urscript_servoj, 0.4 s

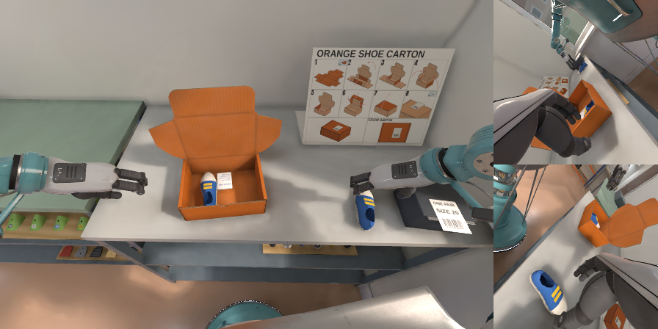R joints 52 101 -66 133 82 -40 -35, 345 -374 895, 14 -30 -94, 43 88 -21, 79, tips 15 0 125, 21 94 125, 4 94 125. L joints 39 67 -34 124 98 -56 -54, 415 200 950, 28 -17 -95, -1 98 -18, 37, tips 15 -21 124, 21 -72 125, 5 -73 125. Torso joints 283. Base. Head -10 52. Camera 152 -13 1330, 61 -11 -79, -17 -99 0
servoj([0.9023, 1.7573, -1.1527, 2.3207, 1.4270, -0.7001, -0.6135]) # right
rq_move(45) # right
set_thumb([0.015, 0.000, 0.125]) # right
set_index([0.021, 0.094, 0.125]) # right
set_middle([0.004, 0.094, 0.125]) # right
servoj([0.6805, 1.1753, -0.5904, 2.1694, 1.7158, -0.9798, -0.9426]) # left
rq_move(157) # left
set_thumb([0.015, -0.021, 0.124]) # left
set_index([0.021, -0.072, 0.125]) # left
set_middle([0.005, -0.073, 0.125]) # left
set_torso([0.283])
set_base([0.000, 0.000, 0.0000])
set_head([-0.1730, 0.9083])

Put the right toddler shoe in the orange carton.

servoj([0.8910, 1.7507, -1.1663, 2.3151, 1.3995, -0.6831, -0.6007]) # right
rq_move(50) # right
set_thumb([0.015, 0.002, 0.125]) # right
set_index([0.021, 0.091, 0.125]) # right
set_middle([0.004, 0.092, 0.125]) # right
rq_move(158) # left
set_base([0.000, 0.000, -0.0001])
set_head([-0.1706, 0.9079])
